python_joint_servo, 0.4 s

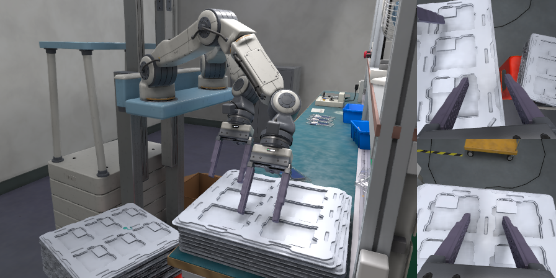R joints 19 60 73 122 -43 107, 808 -517 830, 7 -64 -76, -99 -11 0, 60. L joints -50 64 62 38 30 117, 662 -384 828, 7 -56 -83, -99 -12 0, 68. Torso joints 659. Camera 1024 -1075 1153, -50 82 -28, 85 52 2
right.servo_j([0.332, 1.055, 1.274, 2.130, -0.757, 1.872])
right.gripper.move(0.060)
left.servo_j([-0.872, 1.113, 1.088, 0.663, 0.520, 2.047])
left.gripper.move(0.068)
torso.move(0.659)

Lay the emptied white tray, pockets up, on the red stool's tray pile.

right.servo_j([0.333, 1.070, 1.271, 2.118, -0.748, 1.886])
left.servo_j([-0.872, 1.126, 1.086, 0.675, 0.511, 2.034])
